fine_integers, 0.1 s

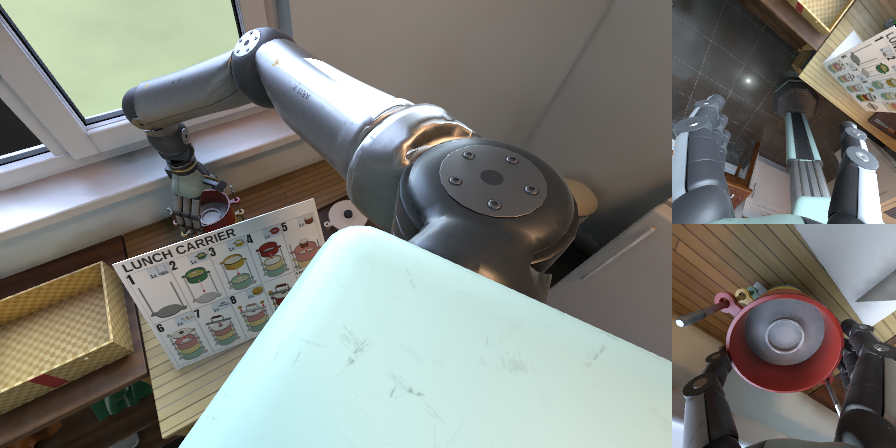R 646 -348 941, 0 0 -100, -24 97 0, 120, tips 0 -68 146, 23 71 146, 0 69 147, -23 70 147. L 452 177 1317, 0 0 -100, 0 -100 0, 126, tips 0 76 145, 23 -74 147, 0 -74 147, -23 -74 147. Base. Head -60 54. Camera 93 -64 1598, 29 -51 -81, -87 -50 0
64613,-34831,94144,3809,-31146,-31,11954,0,-6830,14555,2303,7070,14610,0,6895,14711,-2303,6963,14657,45241,17703,131674,-31405,-10,41,12610,0,7573,14487,2303,-7403,14656,0,-7403,14656,-2303,-7403,14656,0,0,0,-10458,9441

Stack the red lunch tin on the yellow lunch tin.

64527,-34752,94105,3880,-31132,-6,12610,0,-7253,14594,2303,9770,13310,0,7394,14611,-2303,9563,13457,45204,17709,131690,-31411,-10,22,12610,0,7573,14487,2303,-7403,14656,0,-7403,14656,-2303,-7403,14656,-13,-10,1,-10456,9440
